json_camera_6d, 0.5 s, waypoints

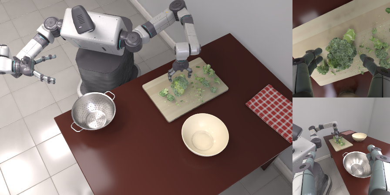R -462 -143 1547, 96 3 27, 12 85 -51, 126, tips 0 -75 146, 12 74 147, -12 74 147. L 200 -121 1872, 5 57 82, 99 -13 4, 96, tips 0 57 145, 12 -55 146, -12 -56 147. Camera 1587, 2 -55 -83
{"right": {"position": [-0.462, -0.143, 1.547], "rotation": [0.244, -0.518, -0.820, 0.116, 0.855, -0.506], "gripper": 0.126, "thumb": [0.000, -0.075, 0.146], "index": [0.012, 0.074, 0.147], "middle": [-0.012, 0.074, 0.147]}, "left": {"position": [0.200, -0.121, 1.872], "rotation": [-0.128, -0.810, 0.572, 0.991, -0.131, 0.037], "gripper": 0.096, "thumb": [0.000, 0.057, 0.145], "index": [0.012, -0.055, 0.146], "middle": [-0.012, -0.056, 0.147]}}

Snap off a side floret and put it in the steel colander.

{"right": {"position": [-0.462, -0.143, 1.547], "rotation": [0.244, -0.519, -0.819, 0.115, 0.854, -0.507], "gripper": 0.126, "thumb": [0.000, -0.075, 0.146], "index": [0.012, 0.074, 0.147], "middle": [-0.012, 0.074, 0.147]}, "left": {"position": [0.202, -0.109, 1.891], "rotation": [-0.128, -0.810, 0.572, 0.991, -0.131, 0.037], "gripper": 0.096, "thumb": [0.000, 0.057, 0.145], "index": [0.012, -0.056, 0.146], "middle": [-0.012, -0.056, 0.146]}}
